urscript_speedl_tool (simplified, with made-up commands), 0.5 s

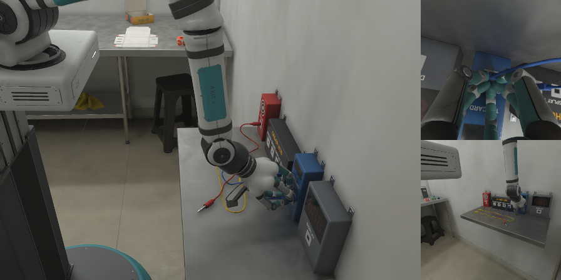R 227 647 725, 75 65 11, 30 -49 82, 7, tips 0 -17 145, 18 2 144, 7 8 142, -4 6 140, -7 -6 140. Camera 1511, 2 55 83, 100 -4 0

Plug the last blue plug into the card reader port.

speedl(in_tool([-0.003, 0.000, 0.002, -0.03, -0.03, -0.02]), a=5)
rq_move(255)
set_thumb([0.000, 0.000, 0.002])
set_index([0.001, 0.014, -0.002])
set_middle([0.000, 0.000, 0.000])
set_ring([0.000, 0.000, 0.000])
set_little([0.000, 0.000, 0.000])
